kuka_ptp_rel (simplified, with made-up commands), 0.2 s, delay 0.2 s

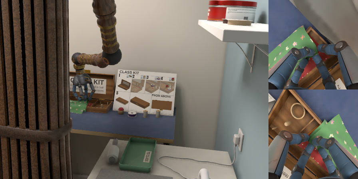R joints 3 36 -67 67 23 -87 -40, 646 67 79, 12 -14 -98, -10 98 -15, 48, tips 0 -30 179, 9 0 178, 0 38 179, -10 1 178. L joints 55 47 -106 89 37 -80 -38, 627 268 80, 8 15 -99, -10 98 14, 47, tips 0 30 179, 10 0 178, 0 -37 179, -10 0 178. Torso joints 572. Base. Camera -1178 -740 673, 94 24 -25, 26 -97 4

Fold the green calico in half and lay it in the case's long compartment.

R: PTP_REL {A1 -3.10, A2 1.99, A3 1.37, A4 -6.42, A5 0.94, A6 4.39, A7 -0.85}
R: GRIP(47.4)
L: PTP_REL {A1 -3.01, A2 -0.06, A3 1.92, A4 -4.71, A5 0.08, A6 2.66, A7 -1.39}
L: GRIP(47.4)
